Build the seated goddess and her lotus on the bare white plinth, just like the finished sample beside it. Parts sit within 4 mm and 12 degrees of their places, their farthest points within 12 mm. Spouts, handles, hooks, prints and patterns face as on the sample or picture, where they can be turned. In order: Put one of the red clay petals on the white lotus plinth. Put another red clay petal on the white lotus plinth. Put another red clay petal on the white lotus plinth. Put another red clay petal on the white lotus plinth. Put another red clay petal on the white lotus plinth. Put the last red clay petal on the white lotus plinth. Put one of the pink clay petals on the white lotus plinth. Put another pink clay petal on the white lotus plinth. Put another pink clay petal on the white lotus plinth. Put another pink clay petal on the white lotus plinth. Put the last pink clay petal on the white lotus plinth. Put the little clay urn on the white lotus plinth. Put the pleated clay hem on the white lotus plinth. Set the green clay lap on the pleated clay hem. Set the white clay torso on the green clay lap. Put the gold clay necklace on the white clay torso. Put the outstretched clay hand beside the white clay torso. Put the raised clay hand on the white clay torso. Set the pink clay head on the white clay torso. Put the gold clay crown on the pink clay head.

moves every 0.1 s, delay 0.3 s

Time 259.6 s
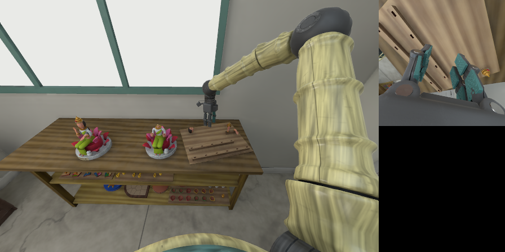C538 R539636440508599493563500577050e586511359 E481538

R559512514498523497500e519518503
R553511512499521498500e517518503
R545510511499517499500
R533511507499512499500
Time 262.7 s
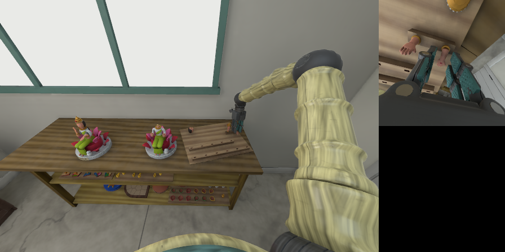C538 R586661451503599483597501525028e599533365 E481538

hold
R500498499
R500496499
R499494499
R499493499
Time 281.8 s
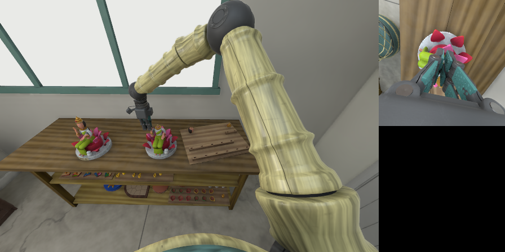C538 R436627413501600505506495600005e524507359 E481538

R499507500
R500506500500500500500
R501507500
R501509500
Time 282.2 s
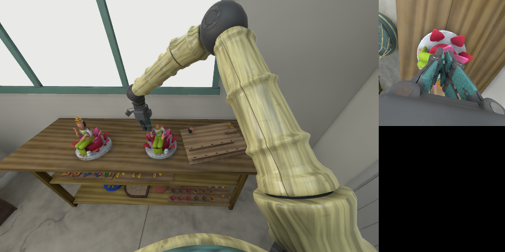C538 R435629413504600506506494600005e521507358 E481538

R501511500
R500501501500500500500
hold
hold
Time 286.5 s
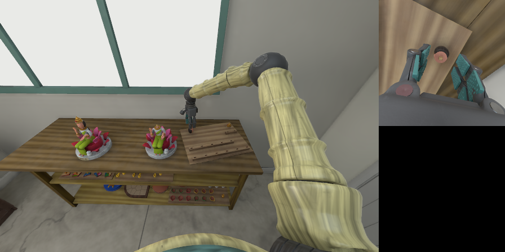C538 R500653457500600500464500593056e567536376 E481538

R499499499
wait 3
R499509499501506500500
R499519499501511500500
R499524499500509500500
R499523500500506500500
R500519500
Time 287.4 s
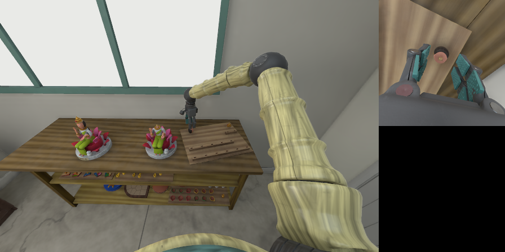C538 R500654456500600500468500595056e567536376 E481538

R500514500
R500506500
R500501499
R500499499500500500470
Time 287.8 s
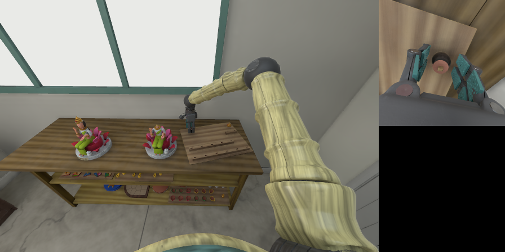C538 R500664456500600500477500597056e563541378 E481538

hold
hold
hold
hold
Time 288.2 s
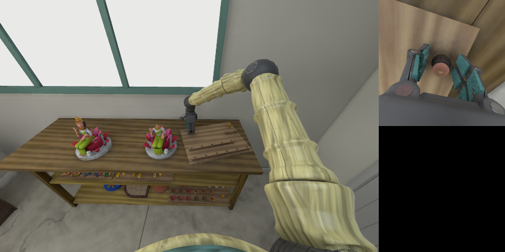C538 R500666456500600500477500597050e563542378 E481538

hold
R498488499500502500500e505495498
R495476497500505500500e504486495
R488469492501512501500
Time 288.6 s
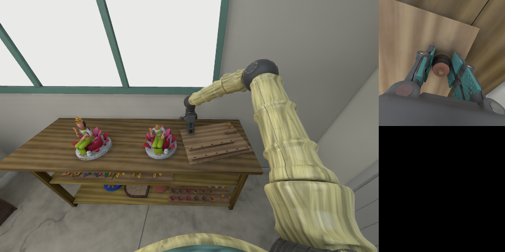C538 R500666456500600500477500597036e563542378 E481538

R480469487501519501500
R475470484500525500500
R472471482500528500500
R472472482501529500500
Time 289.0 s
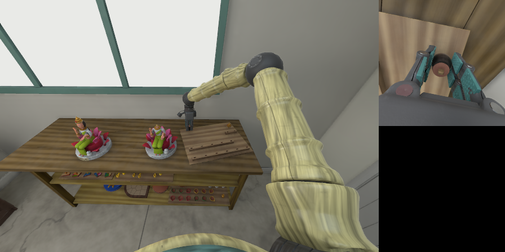C538 R496657454499600501490499600036e564536376 E481538

R472471481501528501500
R472471481501529501500e477472485
R472472482500529500500
R472472482500528500500
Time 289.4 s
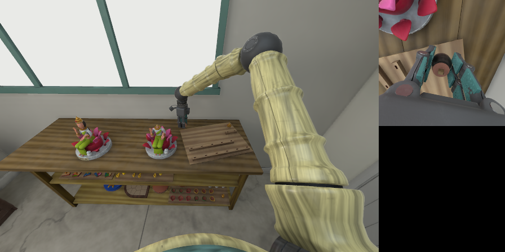C538 R483643445499600503537498593036e552519369 E481538

R472472482501528500500
R473472482501529500500
R472472482501529500500
R472472482501529499500
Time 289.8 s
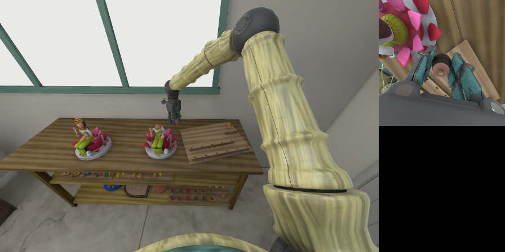C538 R471630437500600504573497569036e540506361 E481538

R473473482501528499500e468479476
R474477483501526499500
R478482485500524500500
R482488488500520500500
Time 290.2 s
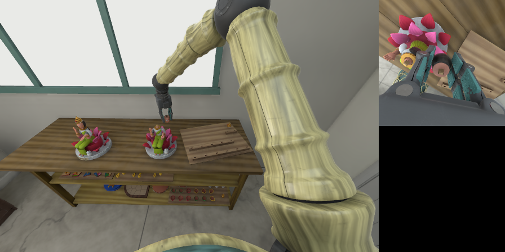C538 R459619429502600506595496531036e525496350 E481538

R485494490500515500500
R490500493501510500500
R494504496500507500500
R496507497500504500500
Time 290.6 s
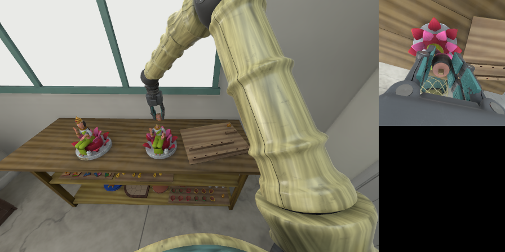C538 R452614424504600505600496503036e516492344 E481538

R498507499500502500500
R499504499
hold
hold
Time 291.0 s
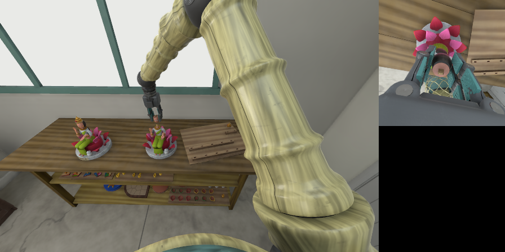C538 R449616422505600505600495494036e511492342 E481538

hold
R500499499
R499500496500501499500
R499500494501501499500
R499500494
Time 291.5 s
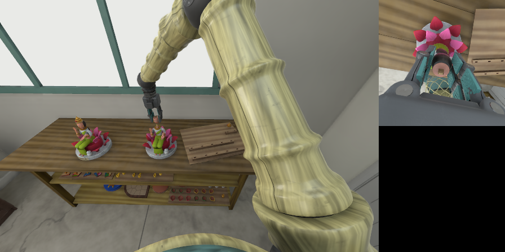C538 R449616422505600505600496493036e511493343 E481538

R500500494
R500501494500501499500
R500503496
R499504498
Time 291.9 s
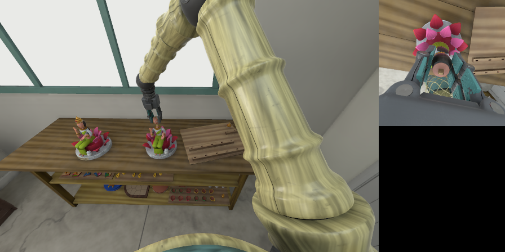C538 R449617420506600506600495492036e510492341 E481538

R500505500
R501505500
R501504501499500501500
R502504501498500503500
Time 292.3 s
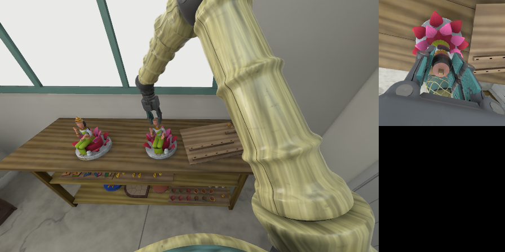C538 R449618419507600506599494492036e508491340 E481538

R503506502498499504500
R503508502497499503500
R502507502497500503500
R500506501498500502500
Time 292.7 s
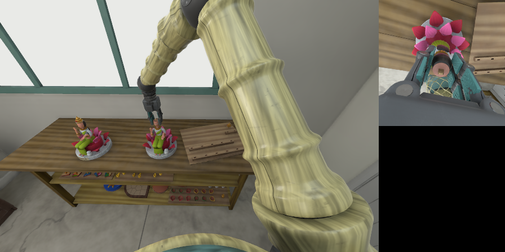C538 R450620420504600504600496492036e510492342 E481538

R500507499
R500507499
R500508499e502504505
R500509499
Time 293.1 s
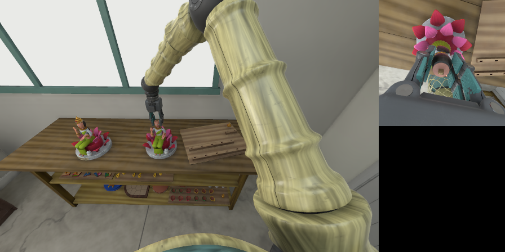C538 R450622421501600501600499493036e514495346 E481538

R500501501
R500501500
hold
hold
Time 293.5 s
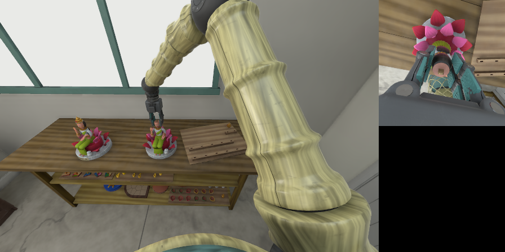C538 R450622421500600501600500492036e515495347 E481538

hold
hold
R500500500
hold
hold
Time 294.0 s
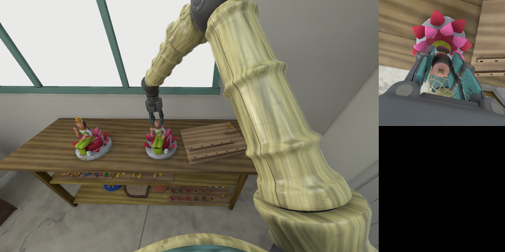C538 R450622421501600501600499492036e515495346 E481538

hold
hold
R500500500500500500511
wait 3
R500495499
R500484499
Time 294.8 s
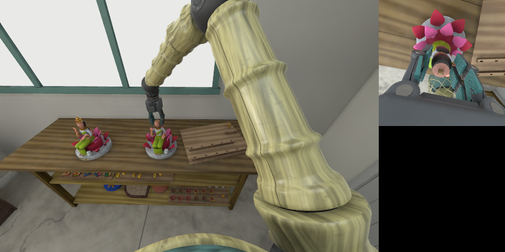C538 R450622421501600501600499492047e515495347 E481538

R506474501500501500504
R517468506500503500500
R532474513500506500500
R547492519500510500500
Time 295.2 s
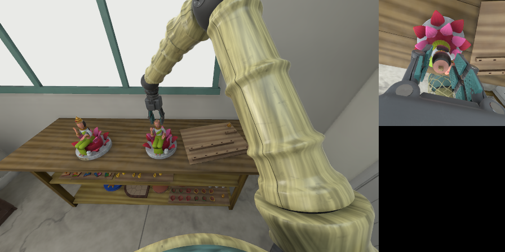C538 R451616421501600501600499492049e517492344 E481538

R554509523500511500500e529502510
R555518523499511500500
R555521523499511500500
R554521522500511500500
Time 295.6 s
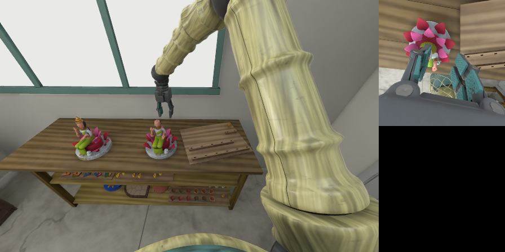C538 R470611428500600501598500479051e528489345 E481538

R554521522501511499500
R555521522501512499500e523512514
R554521522500511500500
R555521522500511500500
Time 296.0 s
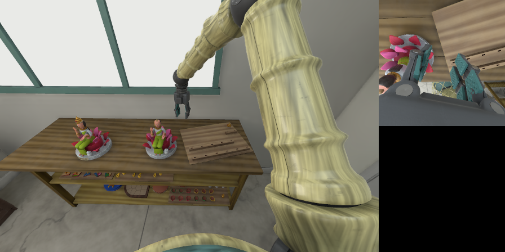C538 R491619437500600500594500465051e536492350 E481538

R555522522500511499500
R554520522500511499500
R554521522500511500500e525520514
R555521522501511500500e526522514
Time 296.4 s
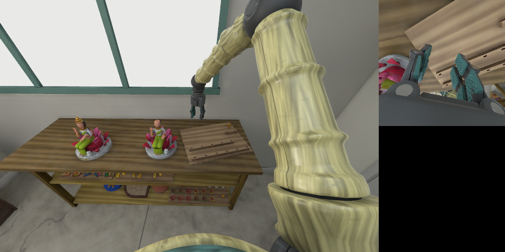C538 R518630449500600500585500448051e549501357 E481538

R554522522501511499500e524523513
R554521522501511499500
R553520522500511500500
R552520521500511500500
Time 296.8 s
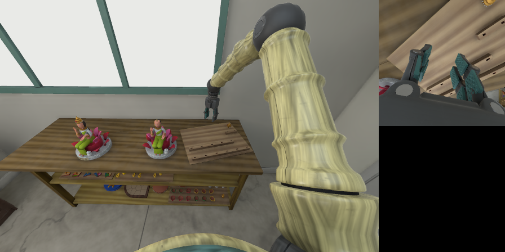C538 R542639459500600500575500434051e560510364 E481538

R548519520501510499500
R541517516501509499500
R532514512501507500500
R523511509501505500500
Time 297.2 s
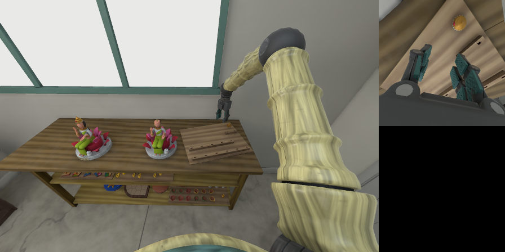C538 R564648468500600499564500423051e569523369 E481538

R516509506500503499500
R509507504500502499500
R504504502
hold
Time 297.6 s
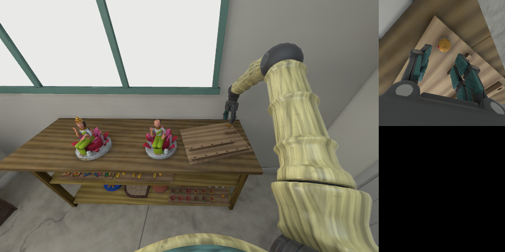C538 R576654473500600499557499418051e573531372 E481538

hold
hold
R501509501
R503518503
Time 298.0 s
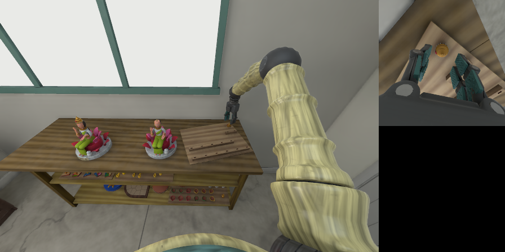C538 R577655473500600500556500417051e574532373 E481538

R503525503
R502525502
R501520500e505514503
R500512499e505509502
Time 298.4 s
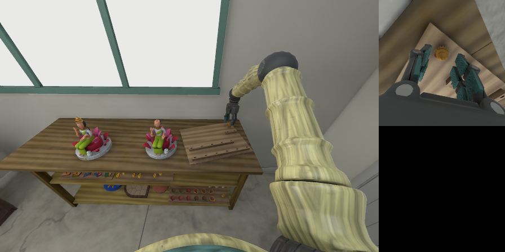C538 R578660474500600499556499417051e574535374 E481538

R500505499e502504501
Re500501500
hold
R499499500501500500470
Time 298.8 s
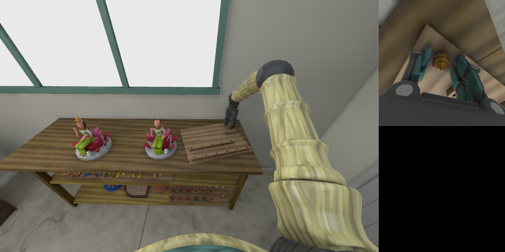C538 R579668475500600500556499417051e575542376 E481538

hold
hold
hold
hold
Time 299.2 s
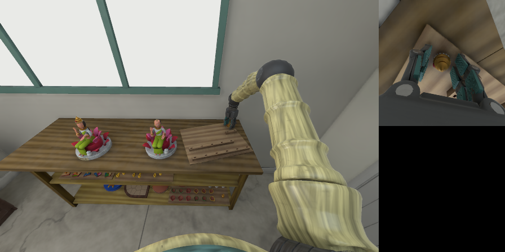C538 R579668475500600500556500417051e575542376 E481538

hold
hold
hold
hold
hold
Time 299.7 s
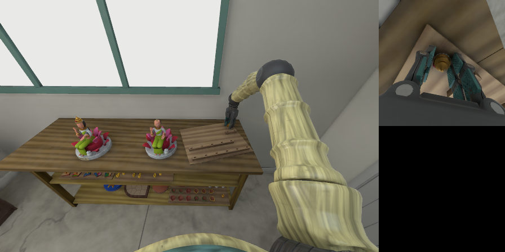C538 R579668475500600500556500417032e575542376 E481538

R496488498500499500500
R490476496500496500500
R474469490500489500500
R459470483499483500500
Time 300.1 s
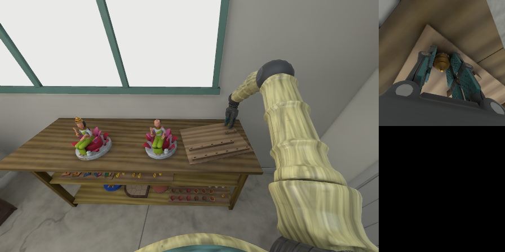C538 R578667474500600500557500418032e575540375 E481538

R448471479499478500500
R444473477499476500500
R442473476499475501500
R442474477499475501500e486473488
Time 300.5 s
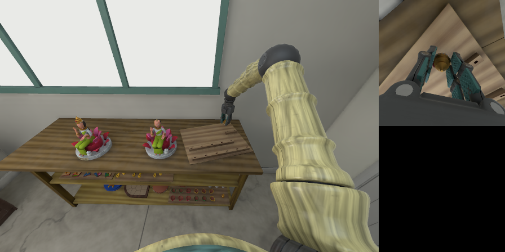C538 R566656470500600501571500430032e572530373 E481538

R441474477499474500500e486475488
R441474477499474500500e485477488
R442474477499475501500e484479488
R443474477499476501500e484481488
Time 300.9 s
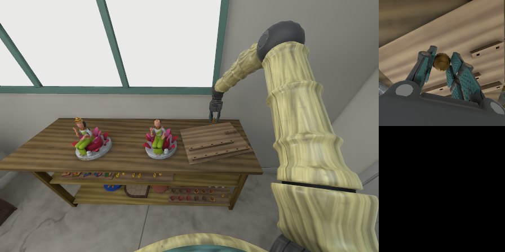C538 R537644458500600500594500466032e563513365 E481538

R442473477500475500500e484482489
R443474477500475500500e484485490
R443474477499475500500e484487491
R443475477499475500500
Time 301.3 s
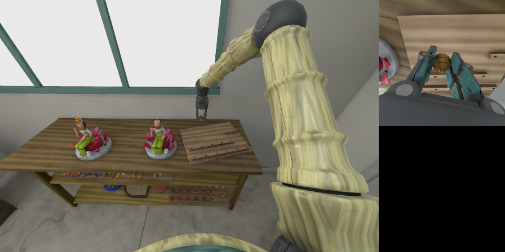C538 R512632448501600500600499504031e555504360 E481538

R442474478500476501500
R442474477500475501500
R442474477499475500500
R444475477499476500500e483497495
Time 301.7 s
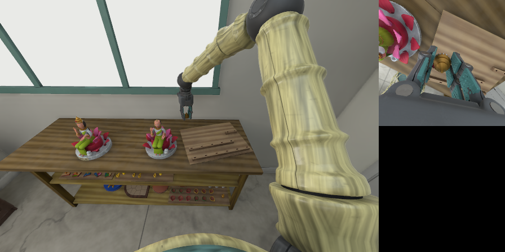C538 R487621438501600500591499540031e547499356 E481538

R447478479500477501500e484498497
R453482482500479501500e484499498
R461488485500483500500e484501499
R470495488500487500500
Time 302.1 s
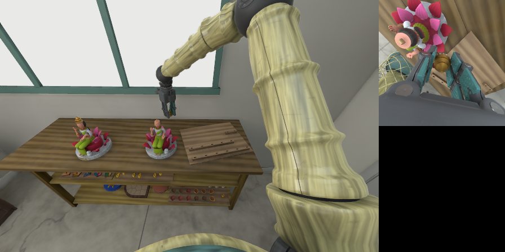C538 R466612428502600500573499568031e540496354 E481538

R480502492500491501500
R487506494500494501500
R492508496500497500500
R495507498500498500500
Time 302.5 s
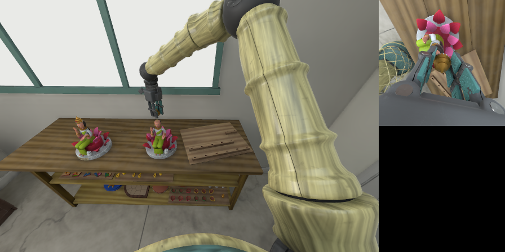C538 R450608422502600501555499583031e533497353 E481538

hold
R500501500
hold
hold
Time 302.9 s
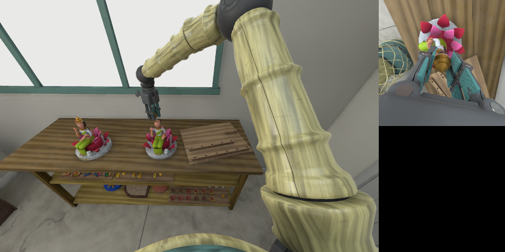C538 R447611421501600501551499586031e530498354 E481538

hold
R502500498500500501500
R503500497
R504501497501499502500
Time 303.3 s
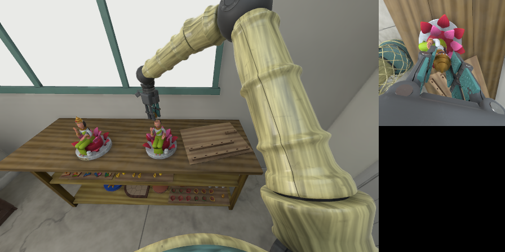C538 R447611421501600501551499586031e530498354 E481538

R504502496
R504501496501500502500
R504501496501500502500
R504502496501499501500
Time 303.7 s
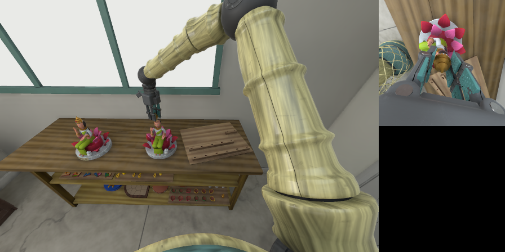C538 R448612420499600502550499587031e533497353 E481538

R503503498501499501500
R501504499
R500505500
R500505500
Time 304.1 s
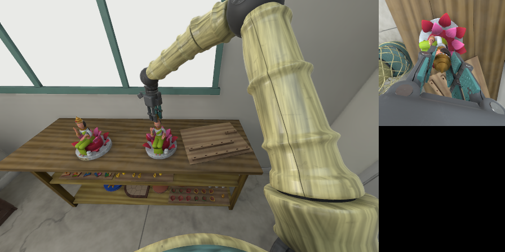C538 R450613418496600503549499587031e536496353 E481538

R500505500500501500500
R500506500
R500506500500501500500
R500506500499501500500
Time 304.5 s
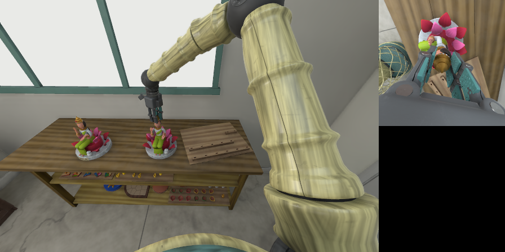C538 R450614418496600503550499587031e535497353 E481538

R500506499
R500509499500501501500
R499511499
R499500500499500500500
